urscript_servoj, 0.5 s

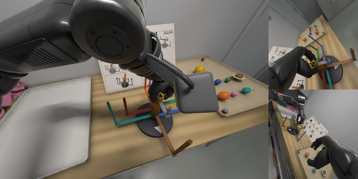R joints 24 101 33 75 144 -97 -50, 433 -467 1010, 16 27 -95, 47 82 31, 42, tips 15 18 124, 24 75 125, 6 75 125, -10 40 66, -21 39 60. L joints 134 24 -76 113 90 -75 37, 460 -46 908, 10 5 -99, -55 83 -2, 23, tips 14 -26 124, 24 -63 125, 6 -66 125, -10 -43 56, -22 -41 51. Torso joints 68. Base. Head 6 23. Camera 277 6 1116, 71 9 -70, 9 -100 -4
servoj([0.4139, 1.7555, 0.5800, 1.3087, 2.5090, -1.6972, -0.8807]) # right
rq_move(143) # right
set_thumb([0.015, 0.018, 0.124]) # right
set_index([0.024, 0.075, 0.125]) # right
set_middle([0.006, 0.075, 0.125]) # right
set_ring([-0.010, 0.040, 0.066]) # right
set_little([-0.021, 0.039, 0.060]) # right
servoj([2.3328, 0.4136, -1.3311, 1.9716, 1.5716, -1.3060, 0.6487]) # left
rq_move(194) # left
set_thumb([0.014, -0.026, 0.124]) # left
set_index([0.024, -0.063, 0.125]) # left
set_middle([0.006, -0.066, 0.125]) # left
set_ring([-0.010, -0.043, 0.056]) # left
set_little([-0.022, -0.041, 0.051]) # left
set_torso([0.068])
set_base([0.000, 0.000, 0.0000])
set_head([0.0989, 0.3989])

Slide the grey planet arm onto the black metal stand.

servoj([0.4139, 1.7560, 0.5802, 1.3095, 2.5092, -1.6965, -0.8800]) # right
rq_move(144) # right
set_ring([-0.010, 0.040, 0.067]) # right
servoj([2.3244, 0.4177, -1.3356, 1.9818, 1.5623, -1.3022, 0.6539]) # left
rq_move(191) # left
set_index([0.024, -0.064, 0.125]) # left
set_middle([0.006, -0.068, 0.125]) # left
set_little([-0.021, -0.041, 0.051]) # left
